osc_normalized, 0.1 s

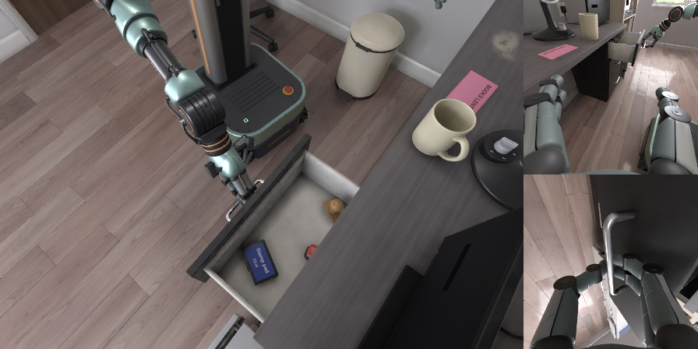R 515 -405 60, 52 -6 -85, 85 15 51, 0, tips 0 -9 144, 12 5 145, -12 8 146. L 414 270 206, 49 -82 -30, -86 -51 -1, 126, tips 0 75 145, 12 -74 147, -12 -74 147. Camera 731 -524 722, -32 27 -91, 65 76 -1

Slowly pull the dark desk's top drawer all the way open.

[-0.038, -0.007, -0.006, 0.000, 0.000, 0.000, 1.00, 0.000, 0.000, 0.000, 0.000, 0.000, 0.000, 0.000, 0.000, 0.000, 0.000, 0.000, 0.000, 0.000, 0.000, 0.000, -1.00, 0.000, 0.000, 0.000, 0.000, 0.000, 0.000, 0.000, 0.000, 0.000]
